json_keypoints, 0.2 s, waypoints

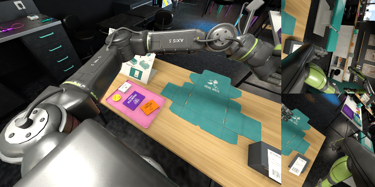R 361 -409 1285, 0 0 -100, 100 0 0, 96, tips 15 -12 123, 21 106 124, 4 106 125, -13 107 122, -28 104 102. L 458 -189 1246, -33 -90 28, -60 43 68, 96, tips 15 12 123, 21 -106 124, 4 -106 125, -13 -107 122, -28 -104 102. Base. Head 34 52. Camera 85 40 1385, 51 35 -78, 56 -83 0
{"right": {"points": [360.7, -408.8, 1405.4, 302.6, -408.6, 1285.5, 418.6, -408.5, 1285.4], "thumb": [14.9, -12.0, 123.1], "index": [21.1, 105.6, 124.2], "middle": [3.9, 106.3, 125.3], "ring": [-12.5, 106.7, 121.6], "little": [-28.1, 104.4, 102.2]}, "left": {"points": [497.2, -80.7, 1211.7, 423.3, -163.8, 1285.1, 492.4, -213.8, 1206.5], "thumb": [15.1, 12.0, 123.1], "index": [21.1, -105.7, 124.2], "middle": [4.0, -106.2, 125.3], "ring": [-12.5, -106.9, 121.6], "little": [-28.2, -104.4, 102.2]}, "base": [0.0, 0.0, 0.000], "head": [0.598, 0.899]}

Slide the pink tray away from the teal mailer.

{"right": {"points": [360.9, -409.0, 1404.7, 302.7, -408.7, 1284.8, 418.7, -408.7, 1284.6]}, "left": {"points": [476.2, -77.1, 1200.5, 459.1, -130.2, 1321.5, 490.4, -204.2, 1237.9], "thumb": [15.0, 12.0, 123.1]}, "base": [-0.1, -0.1, 0.000]}
